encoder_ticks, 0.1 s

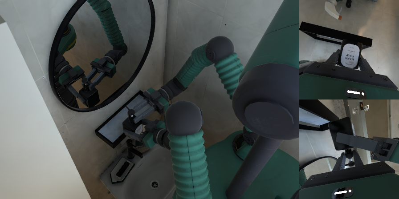R joints 17 46 4 114 85 85 -159, 493 -33 1339, 19 98 -6, -98 19 -1, 28. L joints -35 33 15 136 -126 64 164, 493 -25 1277, 91 0 -42, 0 100 1, 65. Torso joints 941. Base. Camera 53 422 2218, 39 -50 -77, -78 -62 0
2240,2567,2095,3340,3015,3017,236,28,1651,2428,2219,3594,609,2779,3915,65,941,0,0,2048

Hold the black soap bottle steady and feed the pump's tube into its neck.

2246,2588,2102,3332,3018,3031,220,0,1651,2427,2219,3597,609,2783,3921,55,941,0,0,2048
